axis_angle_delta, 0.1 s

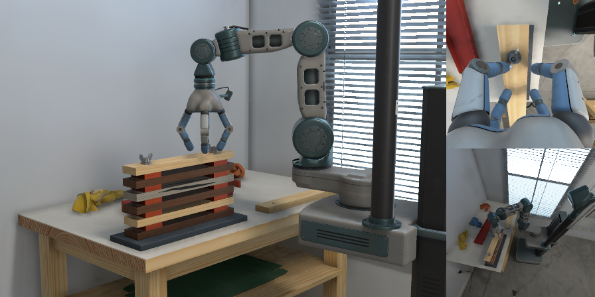R 478 159 1074, 0 -1 -100, -63 77 0, 66, tips 0 -43 158, 41 0 157, 0 41 157, -41 0 157. Base. Camera -646 1482 1337, 62 -77 -16, -78 -62 0

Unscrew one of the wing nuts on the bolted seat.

position: -3.2 0.2 0.1; rotation: 0.65 -0.49 0.57 0.2; gripper: 6.4; thumb: 0.0 0.2 0.0; index: 0.1 0.0 -0.1; middle: 0.0 0.0 0.0; ring: 0.0 0.0 0.0
base: 0.0 0.0 0.0
